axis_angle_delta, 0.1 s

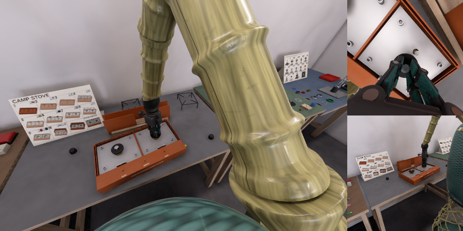R 640 -73 100, 0 1 -100, 62 -79 0, 19. Base. Head -18 43. Camera 129 -26 691, 70 -23 -68, -31 -95 0

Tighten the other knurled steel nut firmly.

position: 0.0 0.0 0.1; rotation: -0.29 -0.96 -0.05 0.2; gripper: 1.7
base: 0.0 0.0 0.0
